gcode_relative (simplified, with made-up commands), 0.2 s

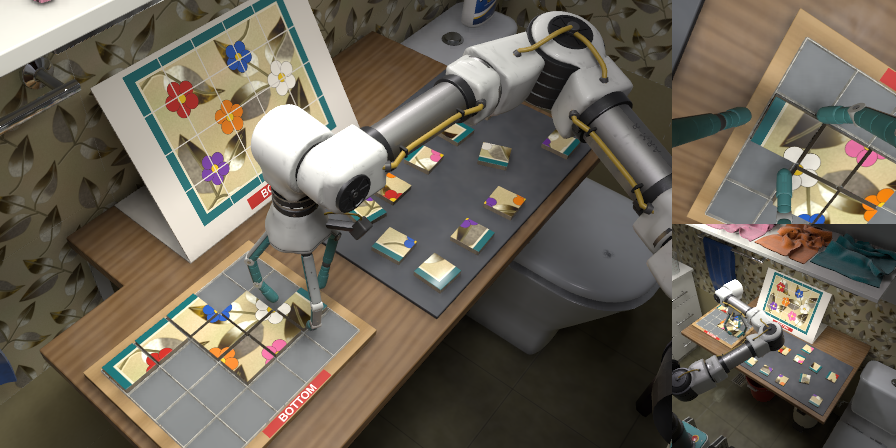R 567 -86 39, -1 0 -100, 12 99 0, 69, tips 0 -41 199, 36 21 200, -35 21 200. Base. Camera 204 388 859, 36 -56 -74, -84 -55 1

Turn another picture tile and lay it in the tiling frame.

G91 G1 X1.3 Y-21.9 Z11.9 A0.0 B0.0 C0.0 S69.3
